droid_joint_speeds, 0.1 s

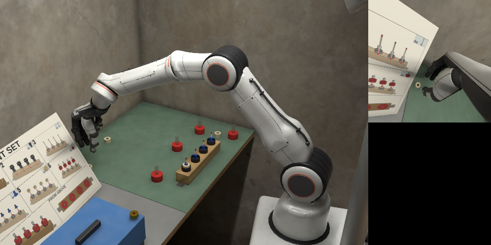R joints 11 37 78 -33 37 27, 804 -178 115, -1 0 -100, 85 -53 -1, 34, tips 21 39 176, 33 94 178, 9 94 178, -14 57 94, -30 55 85. Torso joints 568. Base. Camera 115 1012 959, 24 -84 -49, -96 -27 -1

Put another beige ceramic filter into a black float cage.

[0.12, 0.20, 0.00, 0.80, -0.48, -1.01, 0.75, 0.000, 0.000, 0.000, 0.000, 0.000, 0.000, 0.000, 0.000, 0.000, 0.000, 0.000, 0.000, 0.000, 0.000, 0.000, 0.000, 0.000, 0.000, 0.00]
